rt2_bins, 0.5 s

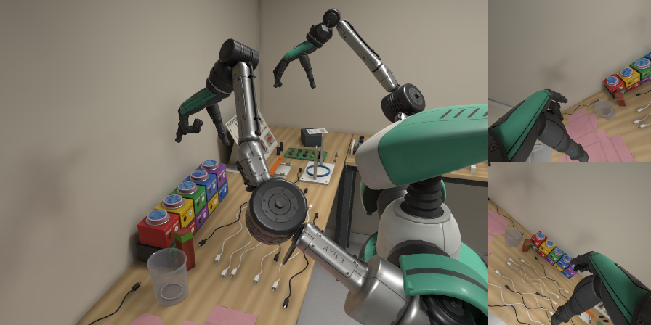R 332 -497 596, 0 1 -100, 100 0 0, 96, tips 15 -12 123, 20 106 124, 4 94 125, -13 102 122, -28 103 103. L 492 -76 566, 0 -1 -100, -100 0 0, 72, tips 15 12 123, 15 -105 124, 6 -44 74, -10 -40 66, -22 -39 60. Base. Camera 177 689 895, 24 -87 -43, -97 -25 -4

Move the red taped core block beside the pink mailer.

0 128 128 128 128 128 128 64 128 128 128 125 128 128 129 103 95 130 90 86 133 82 94 128 128 128 128 128 128 65 128 128 128 128 128 128 128 128 128 128 128 128 128 128 128 128 128 128
